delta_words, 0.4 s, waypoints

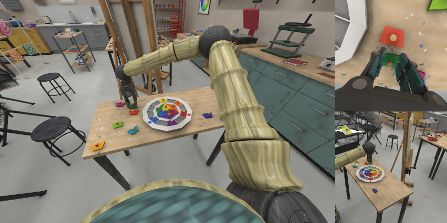R -254 504 620, -1 100 1, -100 -1 -7, 36. Base. Head -21 43. Camera 1349, 0 68 73, 100 0 0

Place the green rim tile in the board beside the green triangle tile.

R down 11 tipaway 0 B500500500 E501500
